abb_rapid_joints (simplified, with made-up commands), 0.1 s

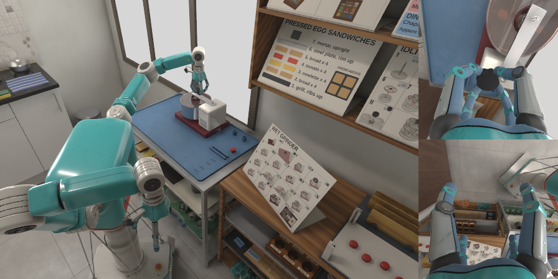R joints 12 147 8 108 -31 87 110, 315 -366 336, 0 0 -100, 0 100 0, 126, tips 0 -73 123, 72 0 123, 0 72 123, -72 0 123. L joints 104 90 -83 71 -75 106 106, 451 551 283, 1 -1 -100, -21 98 -1, 34, tips 0 22 122, 22 0 122, 0 -25 123, -25 0 123. Torso joints 359. Base. Camera 443 -835 1035, 4 78 -63, 100 -5 0
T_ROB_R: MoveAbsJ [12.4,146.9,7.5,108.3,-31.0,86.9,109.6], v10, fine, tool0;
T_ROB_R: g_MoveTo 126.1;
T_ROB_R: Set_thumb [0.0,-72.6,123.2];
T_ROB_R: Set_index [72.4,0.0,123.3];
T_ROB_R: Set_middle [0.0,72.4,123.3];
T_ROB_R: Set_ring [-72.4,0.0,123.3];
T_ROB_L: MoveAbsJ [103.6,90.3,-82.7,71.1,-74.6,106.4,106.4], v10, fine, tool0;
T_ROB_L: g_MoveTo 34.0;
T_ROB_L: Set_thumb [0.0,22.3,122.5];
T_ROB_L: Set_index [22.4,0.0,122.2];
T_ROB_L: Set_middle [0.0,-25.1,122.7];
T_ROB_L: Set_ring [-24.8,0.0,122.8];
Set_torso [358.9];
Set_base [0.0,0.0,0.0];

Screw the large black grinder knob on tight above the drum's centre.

T_ROB_R: Set_index [72.3,0.0,123.3];
T_ROB_R: Set_ring [-72.3,0.0,123.3];
T_ROB_L: MoveAbsJ [103.6,89.9,-83.4,61.3,-77.4,107.9,123.2], v400, fine, tool0;
T_ROB_L: g_MoveTo 19.2;
T_ROB_L: Set_thumb [0.0,6.8,114.8];
T_ROB_L: Set_index [0.9,-1.0,111.4];
T_ROB_L: Set_middle [-2.0,-0.1,110.7];
T_ROB_L: Set_ring [0.1,-1.0,109.9];
